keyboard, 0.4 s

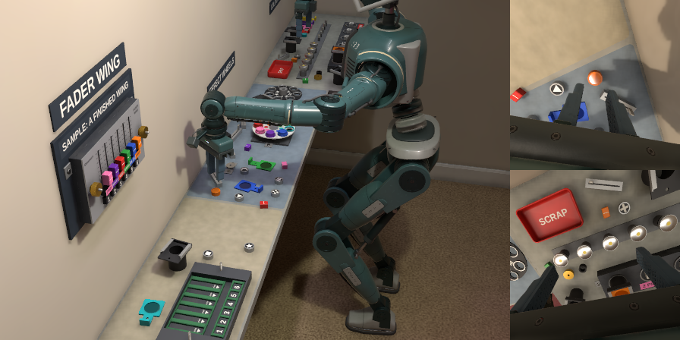R 188 867 2449, 1 100 0, 36 0 93, 110. L -112 953 1529, -1 100 0, -61 -1 79, 32. Base. Camera 1885, 0 53 85, 100 0 0

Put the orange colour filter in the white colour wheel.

L> a1 f33 s1 q7
